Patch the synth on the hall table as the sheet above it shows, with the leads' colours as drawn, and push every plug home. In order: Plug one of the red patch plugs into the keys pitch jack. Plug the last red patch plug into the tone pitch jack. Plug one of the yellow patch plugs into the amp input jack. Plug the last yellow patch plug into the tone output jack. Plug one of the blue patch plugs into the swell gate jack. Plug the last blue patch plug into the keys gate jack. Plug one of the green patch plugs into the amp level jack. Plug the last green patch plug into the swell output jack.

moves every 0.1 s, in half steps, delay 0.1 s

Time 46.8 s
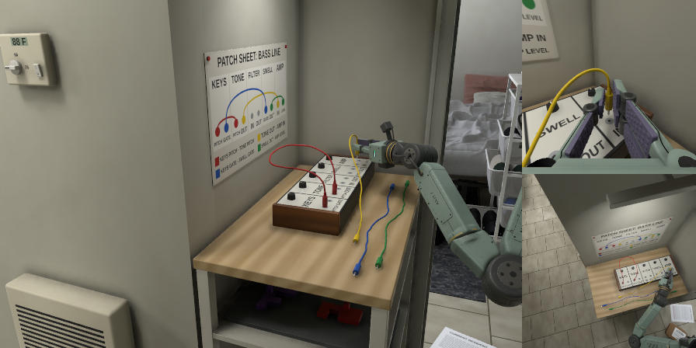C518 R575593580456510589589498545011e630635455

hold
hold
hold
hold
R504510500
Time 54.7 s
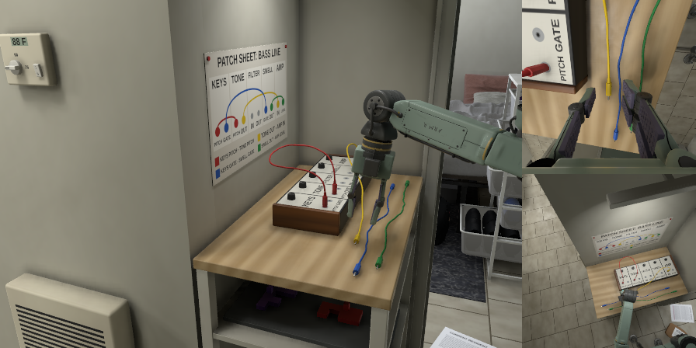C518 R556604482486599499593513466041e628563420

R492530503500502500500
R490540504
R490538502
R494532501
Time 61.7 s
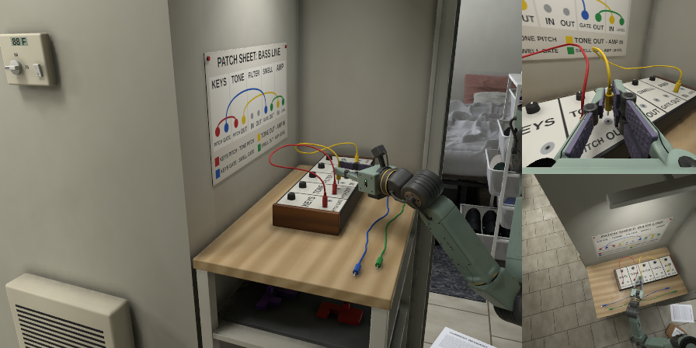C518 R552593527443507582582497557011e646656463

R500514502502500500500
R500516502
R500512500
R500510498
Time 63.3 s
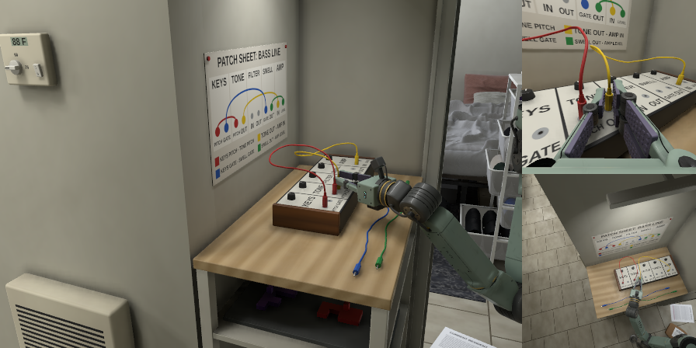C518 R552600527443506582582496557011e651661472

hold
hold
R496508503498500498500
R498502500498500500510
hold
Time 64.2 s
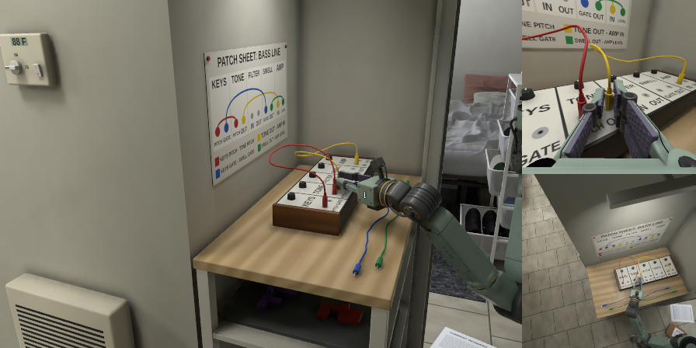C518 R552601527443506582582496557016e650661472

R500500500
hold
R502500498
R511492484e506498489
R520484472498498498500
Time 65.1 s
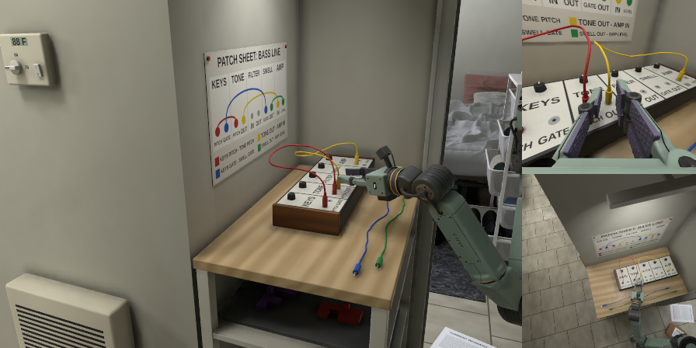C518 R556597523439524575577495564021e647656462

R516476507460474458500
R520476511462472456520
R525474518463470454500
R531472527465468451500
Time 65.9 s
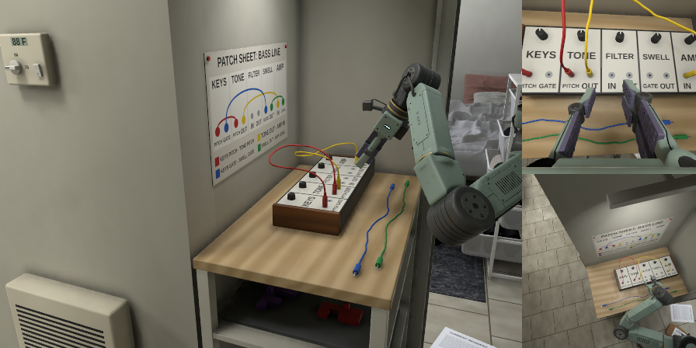C518 R569586534457587523538494593041e595592446

R577504590492442477500e478294569
R569520581497436484500e496322582
R559532569502432486500e495378588
R547534551503432483500
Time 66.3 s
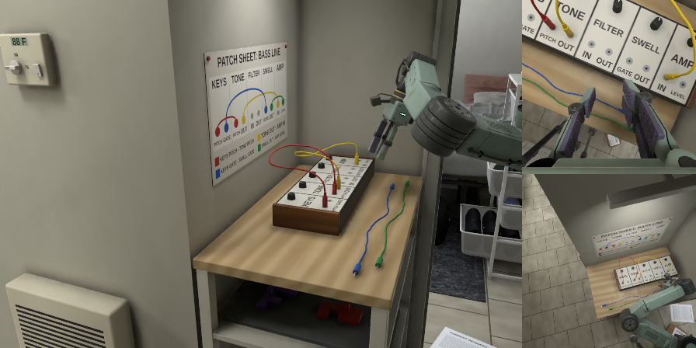C518 R584588552465594500495498600041e589550462

R537536536505432481500
R526536524508432478500
R523536516512434476500
R518534509514436475500
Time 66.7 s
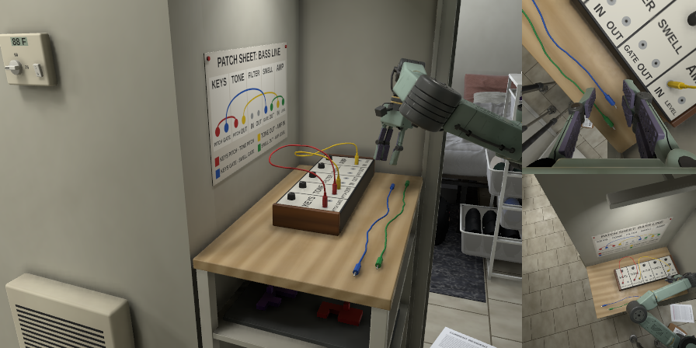C518 R591595559481598490448499586041e586541476

R513532506518436477500
R511530502523436480500
R508526499524444484500e505538448
R506520499520456488500
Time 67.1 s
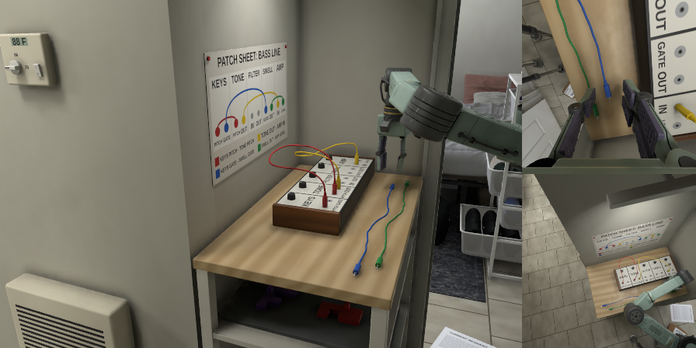C518 R594602560499600499416500554041e586546472

R504514499515472491500
hold
hold
hold
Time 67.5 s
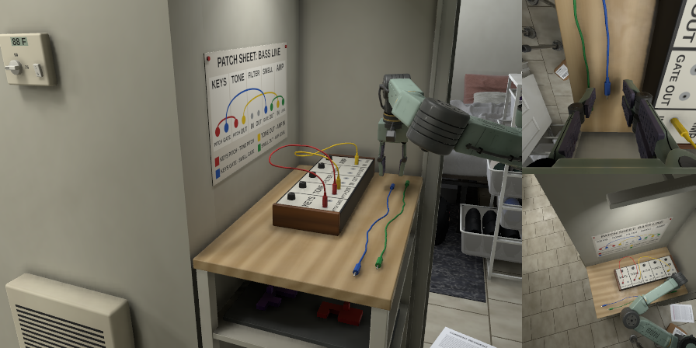C518 R595604560504600508408500539041e587551465

R502516500500500502480
R502532500
R504540499500502500500
R502538500
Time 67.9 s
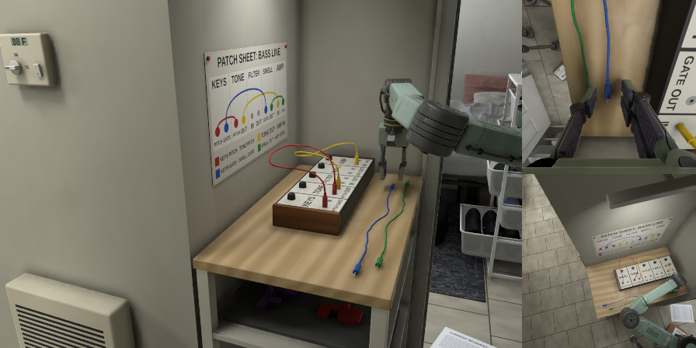C518 R595608560503600508408499539034e587552465

R502536500
R502532502
R502524502
R500514500
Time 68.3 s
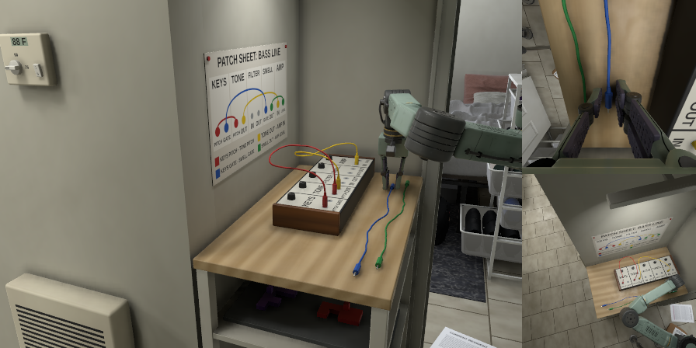C518 R596615560503600508408500540021e586555465

R500506500
R500504500500500500479
hold
hold
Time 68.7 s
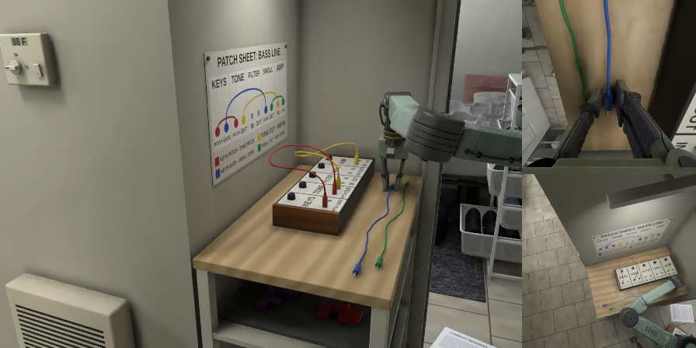C518 R595616560503600508408499540018e586555465

hold
hold
hold
hold
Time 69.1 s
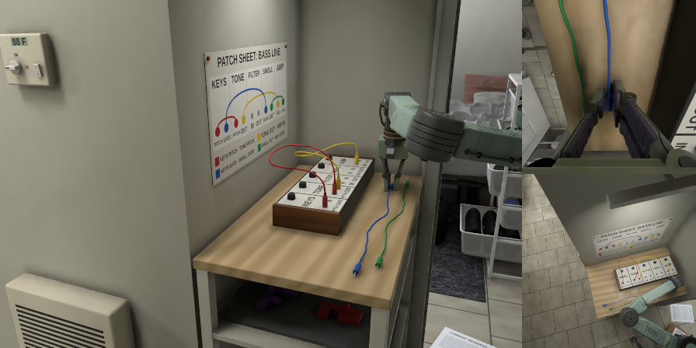C518 R595616560503600508408499540011e586555465

hold
R500486498
R498468498498504500500
R489454496494520503500
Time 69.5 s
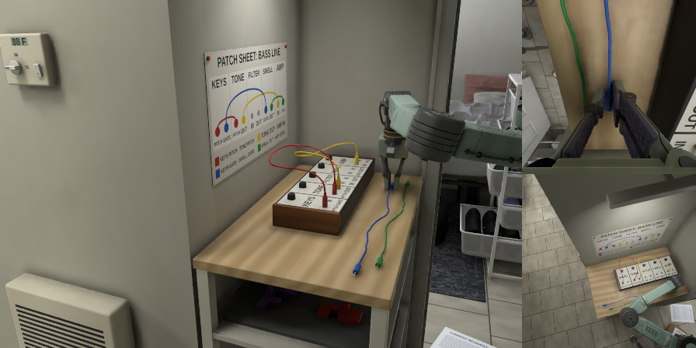C518 R595616560503600508408500540011e586555465

R481454495489540506500e495484519
R472452493485556509500e493486528
R470450491484566513500
R472452489487566517500
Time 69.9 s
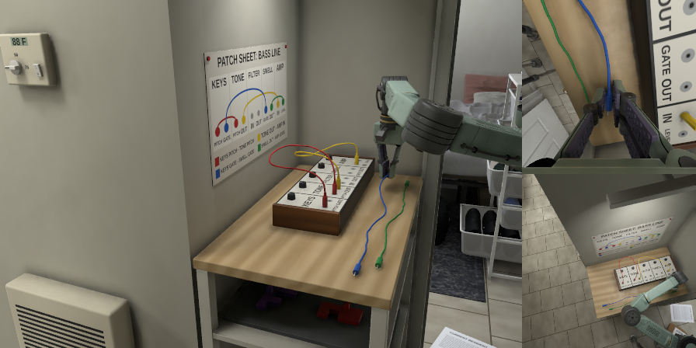C518 R591605558500600500425500566011e585551468

R473454486487568520500
R475458486490566522500
R475460486490568526500
R475464486495566527500
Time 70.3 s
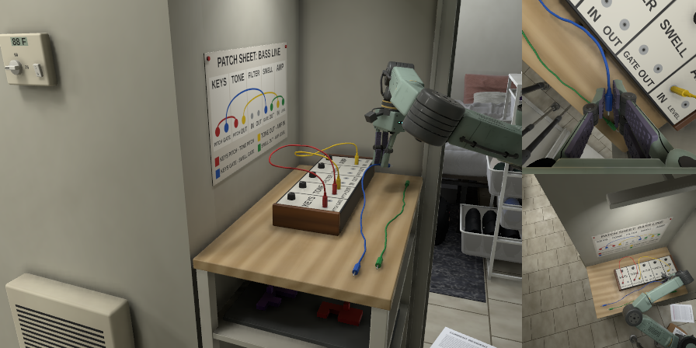C518 R586596556486599495459498591011e586547470

R478468488499564529500
R480472489503564530500
R478472490506564532500e516540440
R478476492510564533500
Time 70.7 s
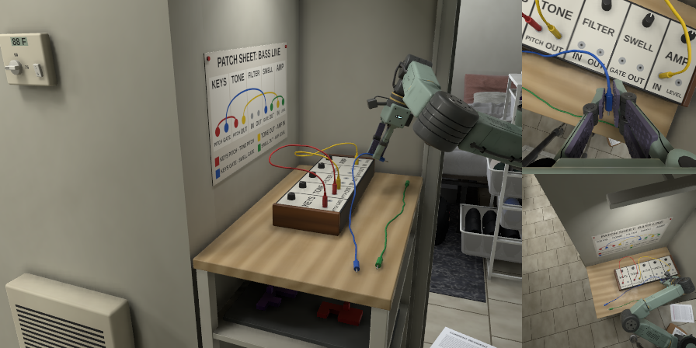C518 R581589553463593508512496599011e589548462

R479480494514564534500
R481486495518560533500
R479488498524558532500
R478494500530556533500
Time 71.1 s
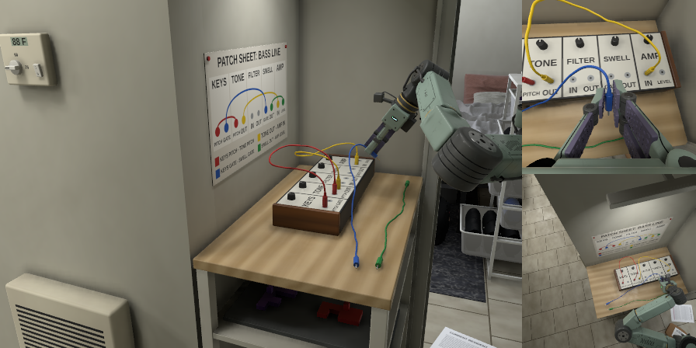C518 R577585552452580537555494584011e595563447

R478500502534552533500
R477508508541548536500
R474516515545542537500
R474526523549530538500
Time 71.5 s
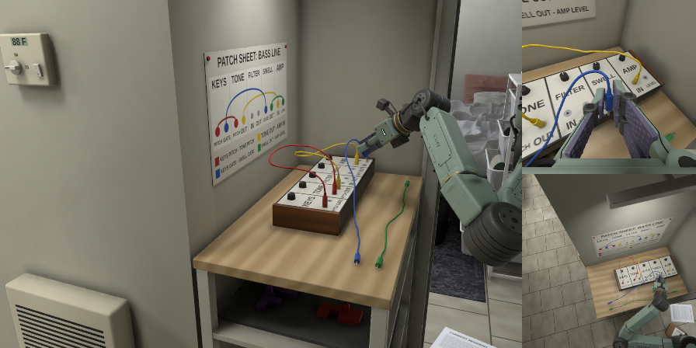C518 R572585553455554572582492557011e608596434

R472534527551520538500
R476534526544510533500
R480530524535502526500
R489518516519498515500
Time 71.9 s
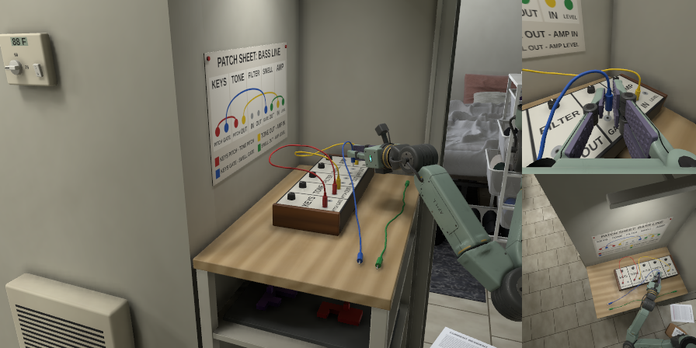C518 R566591558457515589590497544011e630634442

hold
hold
hold
R504510499
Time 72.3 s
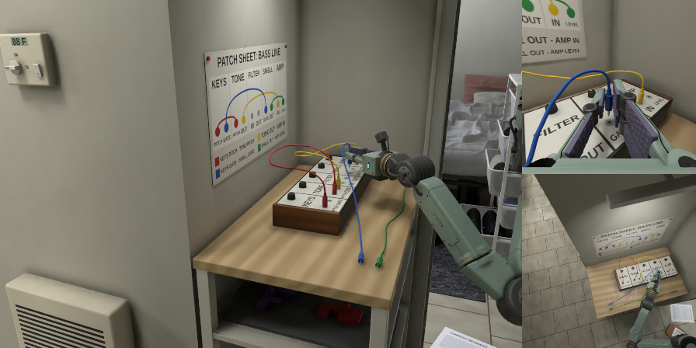C518 R565593560455508589589499545011e636642447

R504518499500500498500
R504518499
R500512500
R500510500
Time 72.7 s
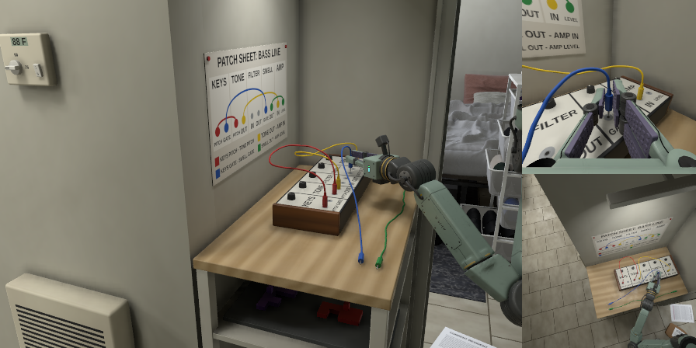C518 R566596559455509589589498545011e638643447

R500510500
R500508500
R500510500
R500512500498500498500
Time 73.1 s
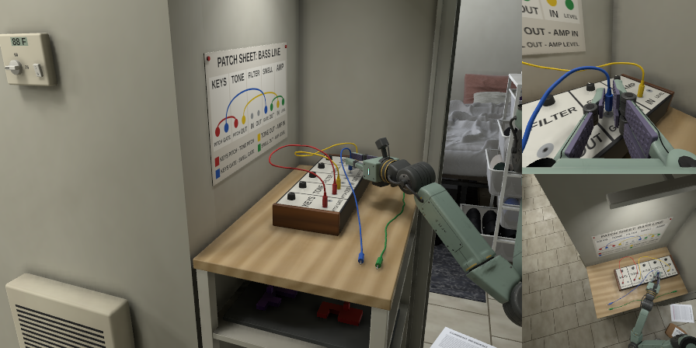C518 R566597559455508589589498545011e640644447

R500516500
R498520502495500497500
R498520502495500497500
R498524502
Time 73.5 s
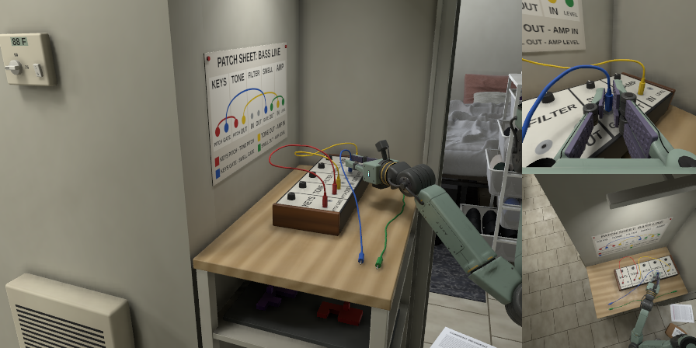C518 R566599559455509589589499545011e641645447

R498526502
R498520502495500497500
hold
R498520502493502495500
hold
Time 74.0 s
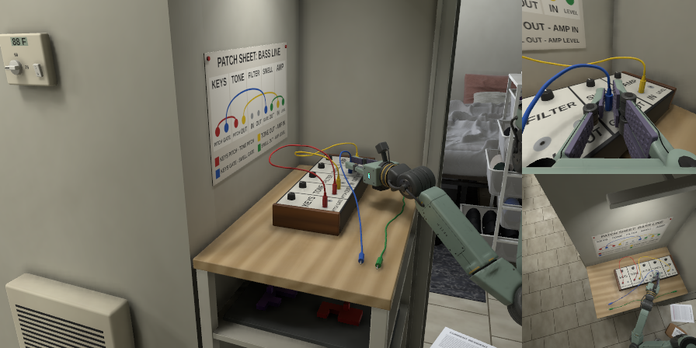C518 R566600559455508589589498545011e642645448

hold
R498512502496500499500
R498504500498500500510
hold
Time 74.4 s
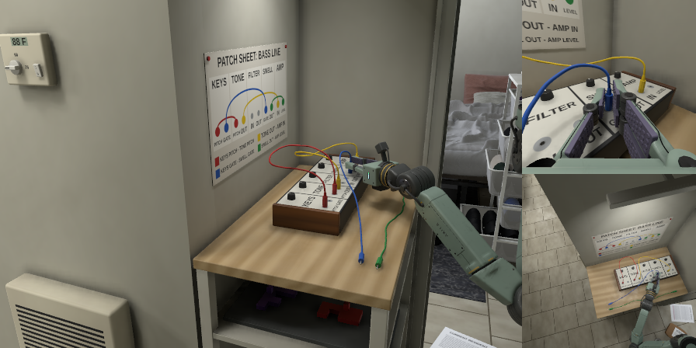C518 R566600559455508589589498545011e642645448

R500500500
hold
hold
Re503514516
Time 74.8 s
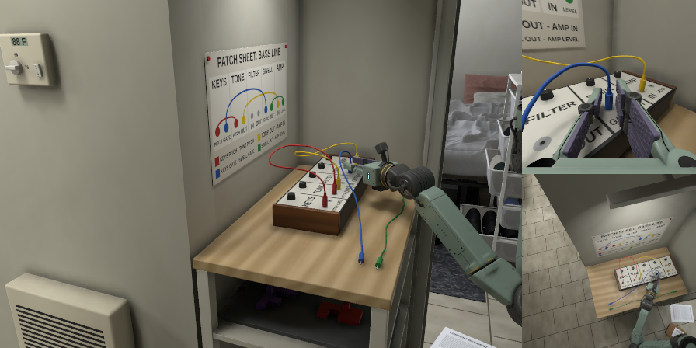C518 R566601559455509589589499545021e642645447

Re507532537
Re511540553
Re512540559
Re512536559
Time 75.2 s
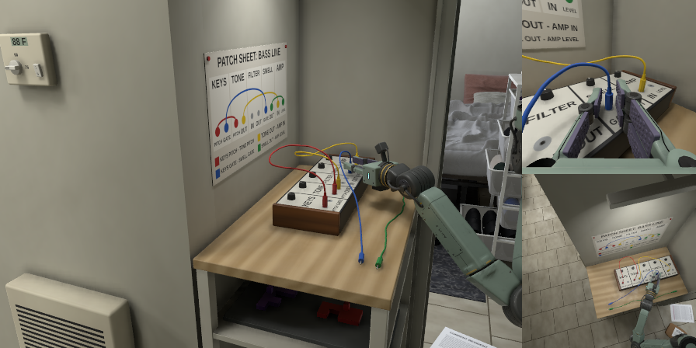C518 R566601559455509589589499545021e643650454

R503498493e513530549
R510490478e518512519
R521476468497504496500
R533454470488516490500
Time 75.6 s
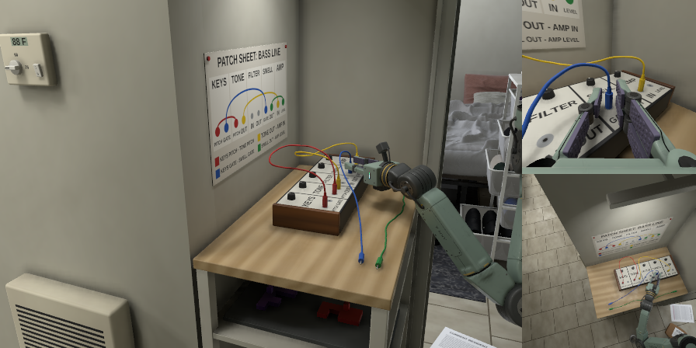C518 R567600558455509589589499545021e646656463

R542436472475528486500e395400401
R542424462465534484500e375368402
R539424442457534485500e389348412
R526438418451532488500
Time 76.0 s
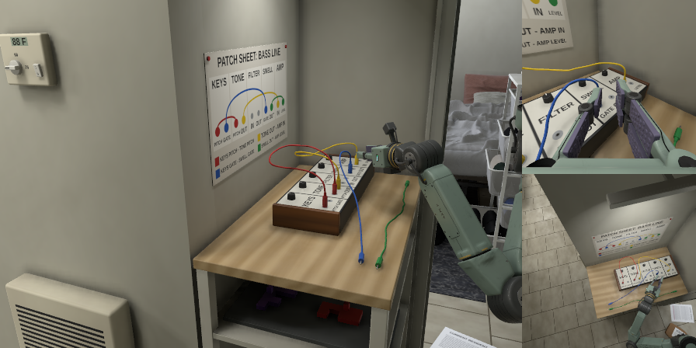C518 R574588550472527592595497530021e629638445

R513454402446530493520
R502472404451524496500
R496486421462516501500
R494498456480508500500
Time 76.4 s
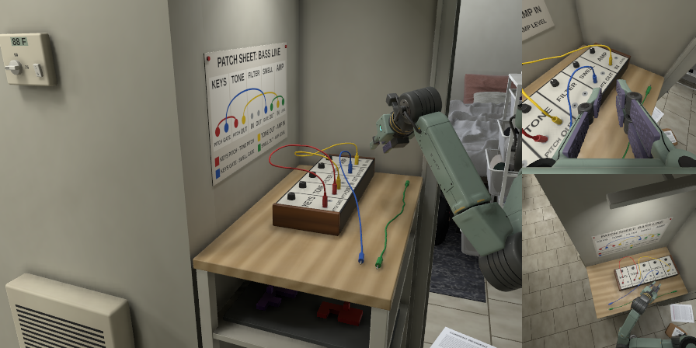C518 R578577533491559580599499512024e617607432

R497500482492504499500
hold
hold
R498502500
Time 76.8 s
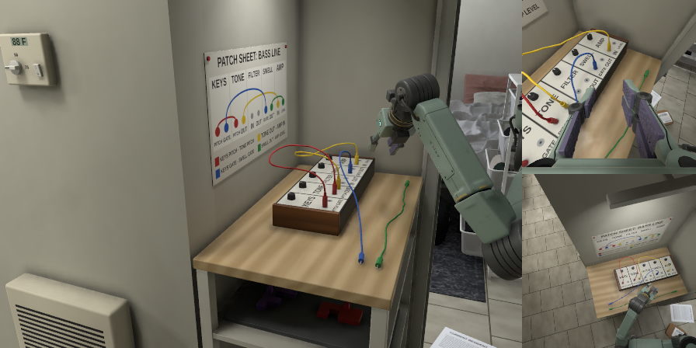C518 R578577527495567574600500508041e616602430

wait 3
B500500506
B500500520
B500500538
B500500549
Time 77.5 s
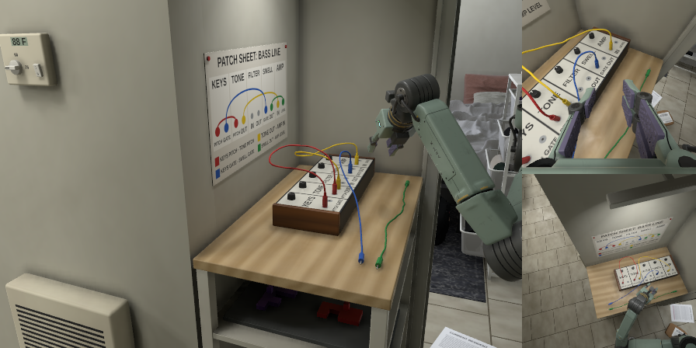C518 R576577524493567574600500510041e617602428

B500500548
B500500537
B500500519
hold
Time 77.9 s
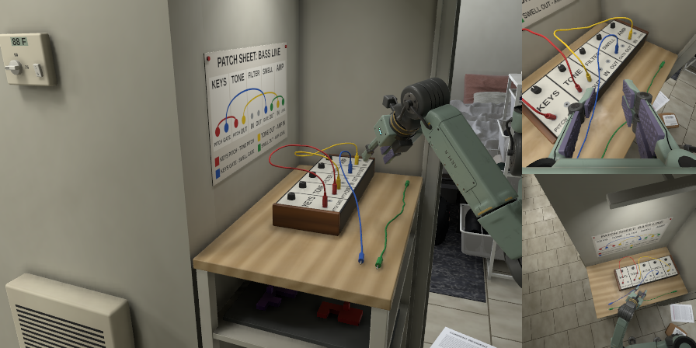C518 R569577507483566573597500523041e622602417

hold
hold
hold
hold
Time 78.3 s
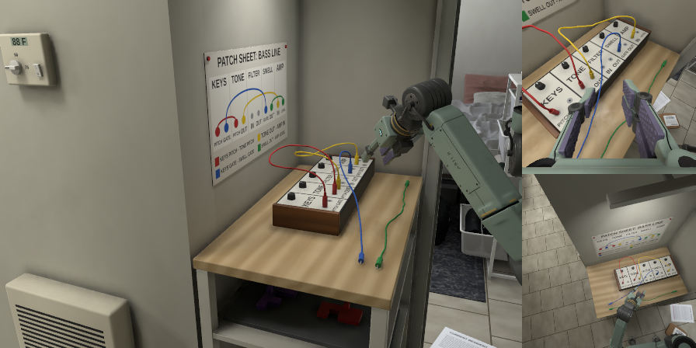C518 R569577506483567573597500523041e622602416

E493500
E471500
E444500
E425500
E427500
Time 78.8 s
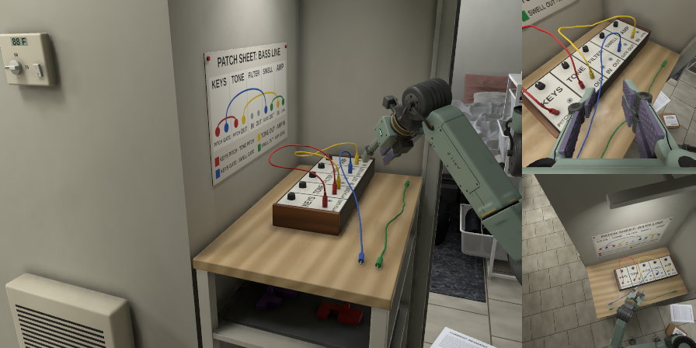C518 R569577506483567573597500523041e622602416

E450500
hold
hold
hold
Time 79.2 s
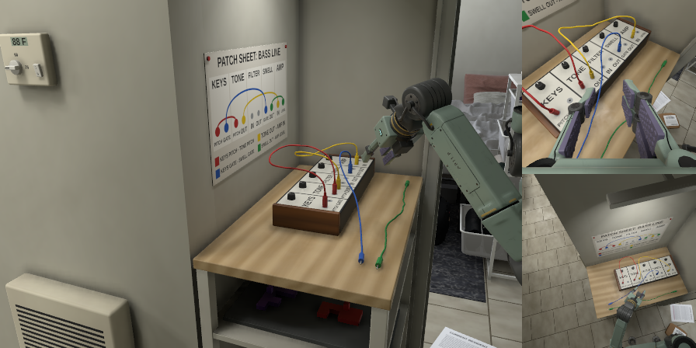C518 R569577506483567573597500523041e622602416

hold
hold
hold
R498504467485504499500
R495508431468510499500
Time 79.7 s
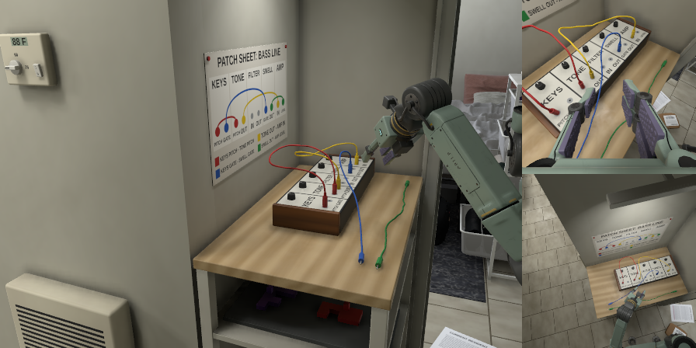C518 R569577506483567573597500523041e622602416

R488518402453516501500e521414471
R481532387445520502500e547376461
R474548381439524504500
R467560386438526506500e561352479
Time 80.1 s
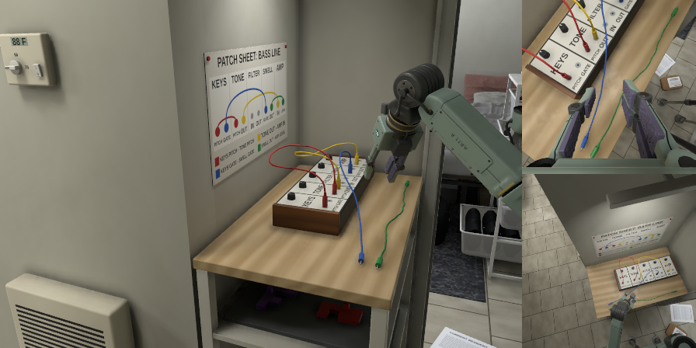C518 R566582484490588547599506510041e627586411

R457576399437530509500e548366490
R456582407438530513500e520422501
R460574438453528511500
R467560463466524511500
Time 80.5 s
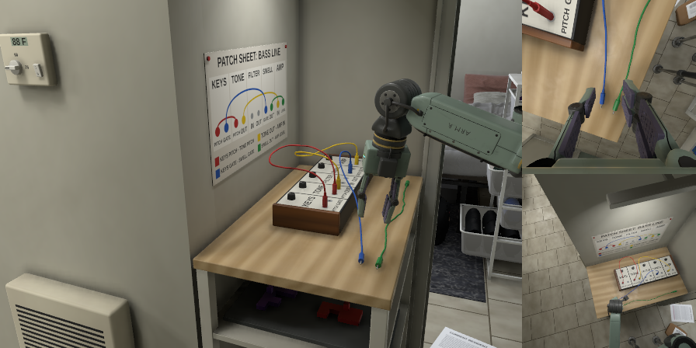C518 R557598464490599509598512485041e634564409

R482532486479514508500
R493510498
hold
hold
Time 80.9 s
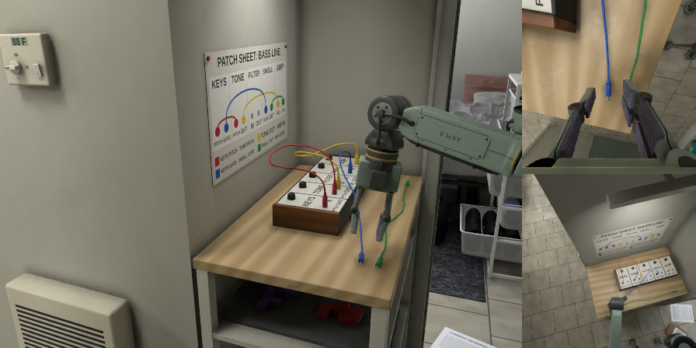C518 R554604461486599498596513475041e633563409

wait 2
R497518499500500500480
R495534498
R492542497502502499500
R493538498
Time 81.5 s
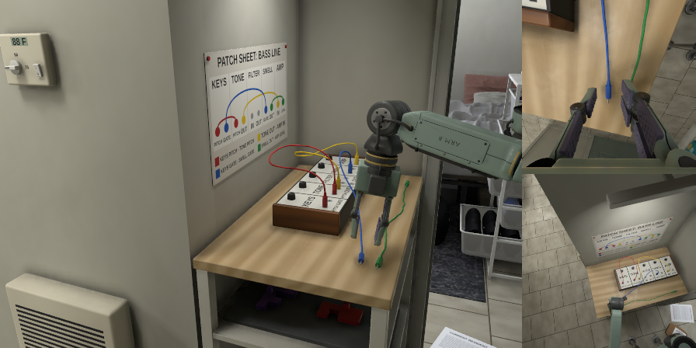C518 R554606461486599498596513475037e632565409

R495536498
R496530500
R497522499
R498516501
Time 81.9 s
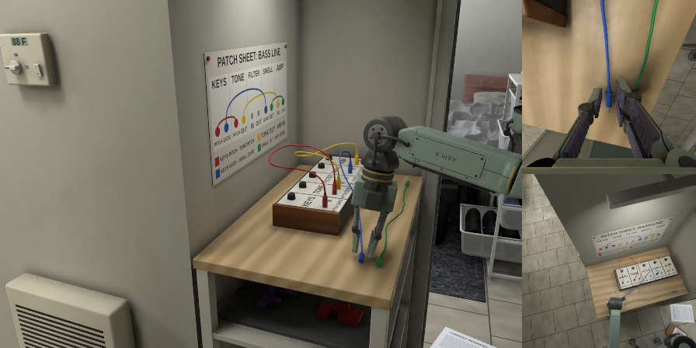C518 R552614461486599499596513475021e632569409

R500508500
hold
R500506500498500501479
hold
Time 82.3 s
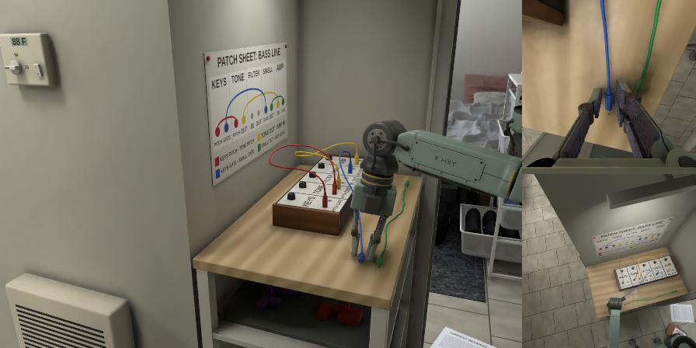C518 R552616461486599499596513475021e632570409

hold
R498504501501500502500
hold
hold
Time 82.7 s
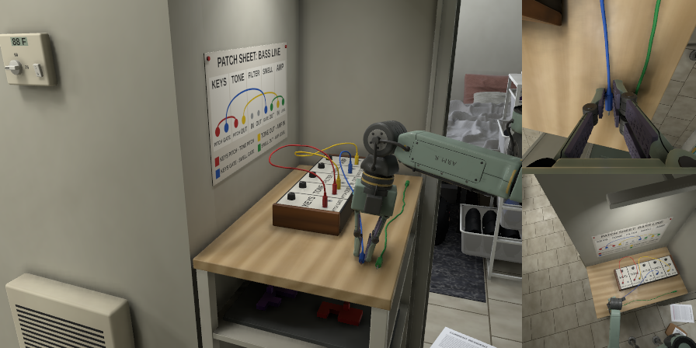C518 R552616461486599498596513474012e632570408

hold
hold
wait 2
R500486500
R503470501500496500500
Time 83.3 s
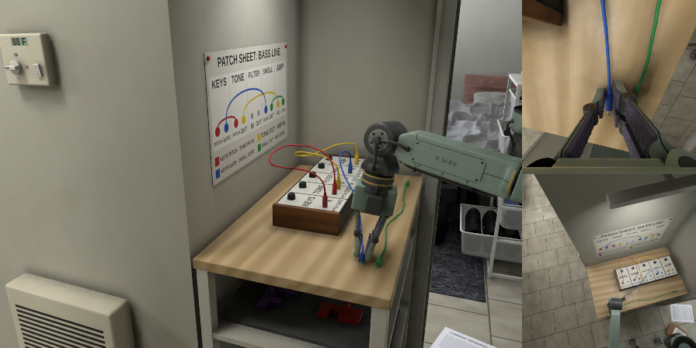C518 R552616461486599498596513474011e633570408

R504464505497478499500
R504470511496458500500
R503470518496442500500
R506466521497432499500
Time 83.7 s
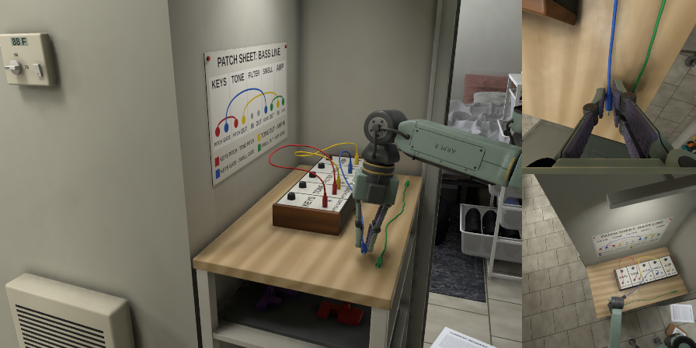C518 R553610462486599495599513489011e631565409

R509458524499430498500
R511452530502430499500
R517442539504430500500
R521430545510432503500
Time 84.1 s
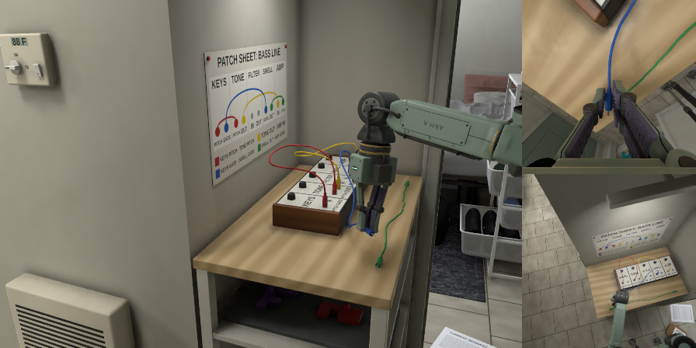C518 R555602467491599488592512537011e626555413

R530418557518442508500
R536406568525454514500
R542404572529476521500
R543404574535496525500
